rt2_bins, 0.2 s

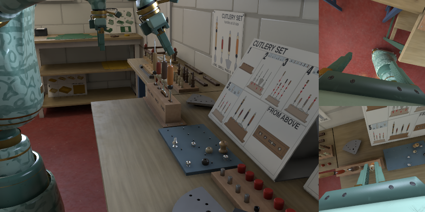R 564 -170 238, 46 0 -89, 0 -100 0, 17. L 387 317 190, 0 0 -100, 0 -100 0, 110. Base. Camera 295 -1134 402, 22 92 -33, 97 -24 -1

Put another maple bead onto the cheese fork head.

0 130 128 126 128 128 128 255 128 128 128 128 128 128 0 128 128 128
